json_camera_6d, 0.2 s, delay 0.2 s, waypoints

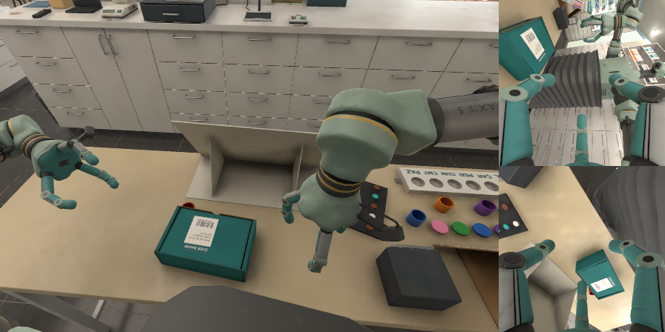R 119 126 441, -2 70 72, -95 21 -23, 92, tips 0 -54 147, 46 27 147, -46 27 146. L -322 34 499, 86 44 -25, 28 -83 -48, 91, tips 0 54 147, 46 -27 146, -46 -27 147. Base. Camera 621, 0 -70 -72
{"right": {"position": [0.119, 0.126, 0.441], "rotation": [0.310, 0.685, -0.660, -0.951, 0.211, -0.227], "gripper": 0.092, "thumb": [0.000, -0.054, 0.147], "index": [0.046, 0.027, 0.147], "middle": [-0.046, 0.027, 0.146]}, "left": {"position": [-0.322, 0.034, 0.499], "rotation": [0.422, -0.341, 0.840, 0.284, -0.830, -0.480], "gripper": 0.091, "thumb": [0.000, 0.054, 0.147], "index": [0.046, -0.027, 0.146], "middle": [-0.046, -0.027, 0.147]}, "base": [0.000, 0.000, 0.000]}

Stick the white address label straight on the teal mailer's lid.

{"done": true}
